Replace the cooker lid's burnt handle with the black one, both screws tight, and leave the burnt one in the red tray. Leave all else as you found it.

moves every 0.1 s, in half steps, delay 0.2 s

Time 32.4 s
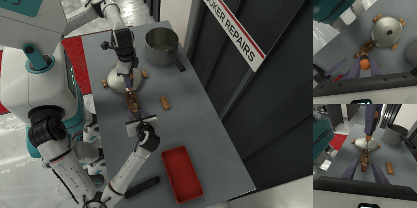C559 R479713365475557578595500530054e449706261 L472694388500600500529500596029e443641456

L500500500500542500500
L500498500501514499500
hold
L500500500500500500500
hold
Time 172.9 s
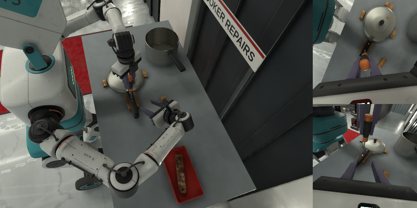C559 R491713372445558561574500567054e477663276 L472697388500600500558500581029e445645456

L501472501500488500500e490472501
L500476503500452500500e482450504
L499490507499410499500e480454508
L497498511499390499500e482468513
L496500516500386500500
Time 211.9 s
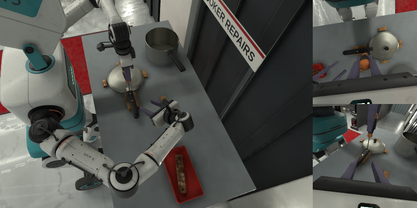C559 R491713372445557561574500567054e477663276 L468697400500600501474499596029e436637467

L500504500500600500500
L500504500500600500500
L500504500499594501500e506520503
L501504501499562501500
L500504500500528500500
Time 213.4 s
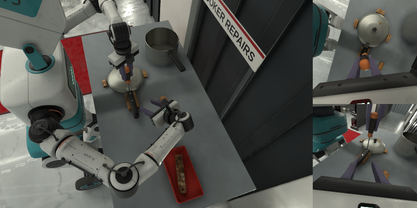C559 R491713372445557561574500567054e477663276 L468697400500600501567500575029e439643467

L501496501500492500500
L501488501499496501500
L501480501
R499496501501502501503 L501476501
R497478508511510506500 L503470500499498499500
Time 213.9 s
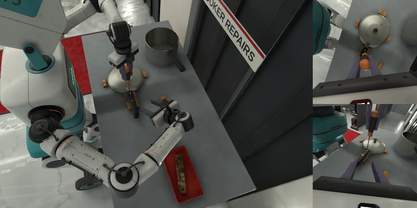C559 R491714372445557561574500567054e477663276 L468695400499600500563500578029e439643467

R494458517523520509505 L508466500494496500500
R499446524531530511500 L530478501482490501500
R507448530535536513500 L552496504467482501500
R524470538535540513500 L569516510458472503500
R537492542531542511503 L575528516455466506500e483558548
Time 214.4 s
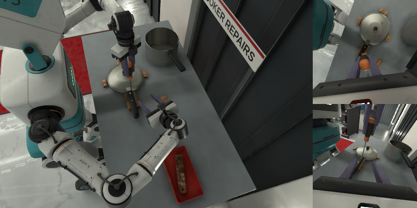C559 R490704376454541579585494553059e473665269 L473688400499600490558508581029e438642468

R542502543528544511500 L571540520455462508500
R544500538527542513500 L564546524456460513500
R537498528521534510500e492530497 L555540524455462514500
R527500518516524507500e493518496 L549532524453466515500
R514498509508514503500e496514499 L540518520452472514500
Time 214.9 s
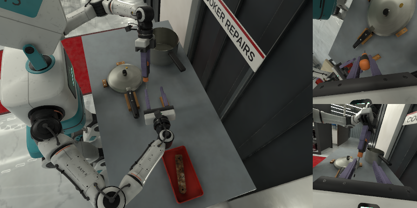C559 R500702387486513598599495515062e466675262 L491698405501586450526548584029e433659480

Re497510500 L532508516453478513500
R500500500 L525498514462484510500
L518498513472490508500
L510498504484494504500
R500500500 L503500500
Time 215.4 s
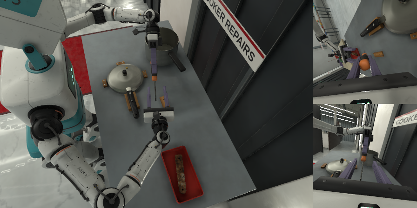C559 R503702389494508600600496506062e465678262 L501701410506560420502580560029e427675486

hold
hold
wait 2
L499498499
L497498497
hold
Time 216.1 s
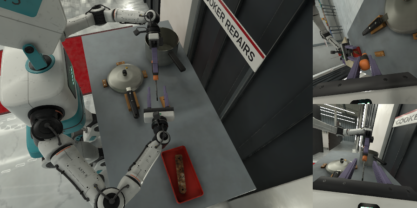C559 R503702389494508600600496506062e465678262 L502701410507556418500583556029e426677486

hold
hold
R497502525
R494504554501500501496
R494504568
R496504566500500500486
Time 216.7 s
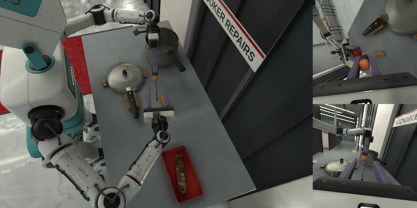C559 R503702391494508600600496506062e466679263 L501701410507556418500583556029e426677486

R497504554e527506538
R497502537e518502527
R499502518e508504514
Re501500501
hold
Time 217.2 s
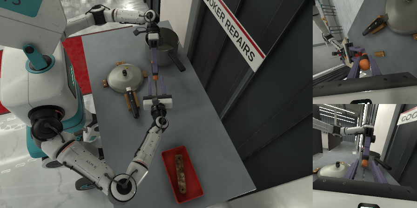C559 R501703406494507600600497506048e473682273 L501701410507556418500583556029e426678486

R500498500500500500460
R500500500500500500460
R500500500500500500460
R500500500500500500464
hold
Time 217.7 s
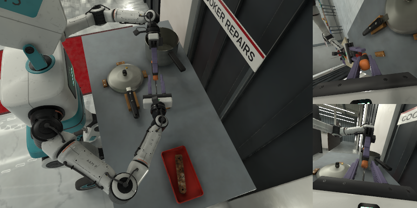C559 R501703407494507600600497506036e474682274 L501701410507556418500583556029e426678486

hold
hold
hold
hold
hold
L500500500500500500531
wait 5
L499496507
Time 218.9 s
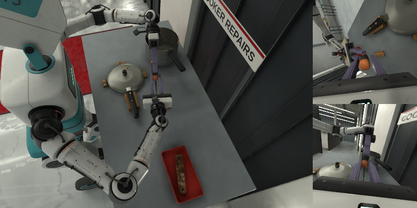C559 R501703407494507600600497506026e474682274 L501701410507556418500583556056e426678486

L499488518
L499476535
L496464552
L494460559
L494460559
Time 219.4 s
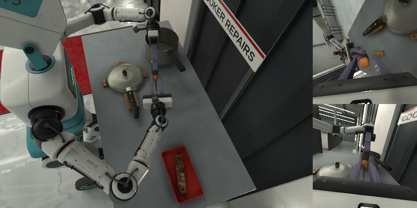C559 R501703407494507600600497506026e474682274 L501698414507556418500583556060e425676487

L496466549
L497476537
L499484524
hold
hold
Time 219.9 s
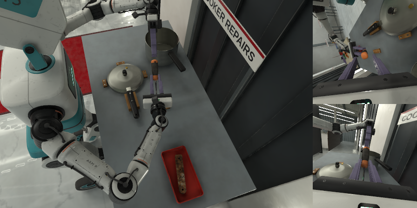C559 R501703407494507600600497506026e474682274 L500689428507556418500583556060e423671490

hold
hold
R527514484493512504500
R558530468484526507500
R581540451479538510500
R593546438476546513500
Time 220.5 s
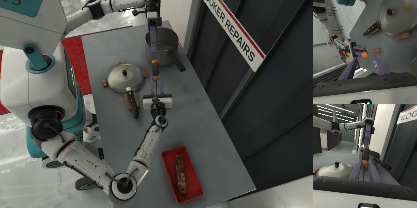C559 R504704406498509600600498503026e473681273 L500688430507556418500583556060e423671490

R598550428475550514500
R598548422477552514500
R595544417477554514500
R591542412477552514500
R584538408476550513500e508442514
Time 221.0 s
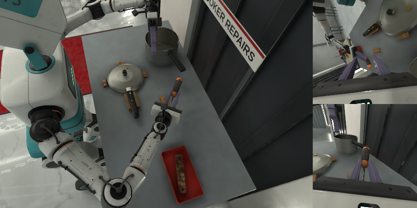C559 R529717388536532588592506460026e471671267 L500688430507556418500583556060e423671490

R577534407476546513500
R561530417480538511500
R547526434483530508500e506480511
R527528459489520506500e504506504
R510528482494510503500e504524501
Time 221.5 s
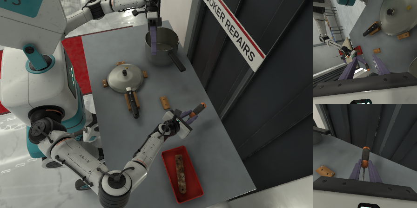C559 R550726364564553556565503424026e472656269 L500688430507556418500583556060e423671490

R503516494
hold
hold
hold
hold
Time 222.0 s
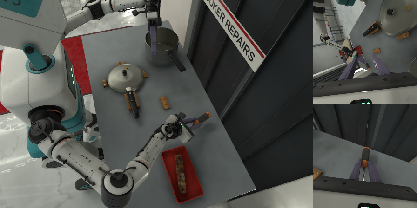C559 R554732358567558547557501418026e473658270 L500688430507556418500583556060e423671490

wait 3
R499514499
R499530499
R500532500
R500526500
R500518500
R500514500
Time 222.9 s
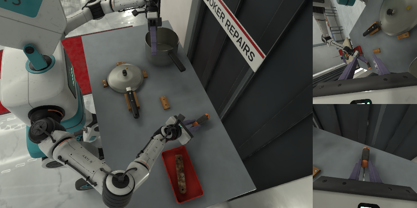C559 R554737358567557547557501418026e474662270 L500688430507556418500583556060e423671490

R500510500
R500508500
hold
hold
hold
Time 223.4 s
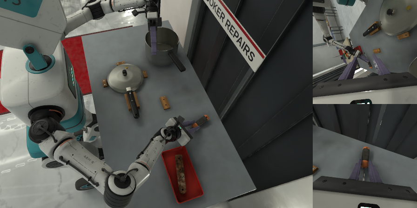C559 R554740358567557547557501418026e474665271 L500688430507556418500583556060e423671490

R499502499500500500534
hold
hold
R499500499
R497490497
R492478494
